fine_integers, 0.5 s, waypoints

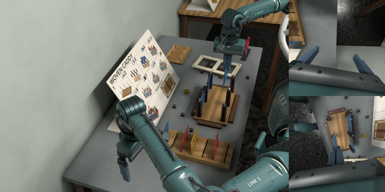R 379 -177 213, 0 0 -100, 98 21 0, 2. L 418 399 215, 0 0 -100, 0 100 0, 110. Base. Camera 31 855 954, 46 -62 -63, -83 -55 -8
37929,-17667,21312,19729,24432,7,170,41757,39858,21463,-2,-31410,18,11000,0,0,0

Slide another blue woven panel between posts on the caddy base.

36976,-22652,19652,19718,24420,-80,0,41751,39844,21496,-3,-31414,3,11000,10,-24,0
